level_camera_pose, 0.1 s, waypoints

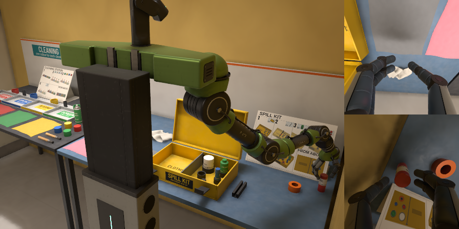R 726 827 1245, 0 100 0, -100 0 -1, 52, tips 0 -35 145, 12 34 147, -12 34 146. L -234 694 1627, 9 98 15, -84 0 54, 26, tips 0 22 146, 12 -21 147, -12 -21 147. Base. Camera 1736, 0 38 93, 100 1 0
R681707561500600500400500499052t500500500i500500500m500500500 L441673657509598515416500554026t500500500i500500500m500500500 B500500500

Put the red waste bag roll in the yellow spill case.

R681710561500600500400500499052m500501500 L441673657509598515416500554027
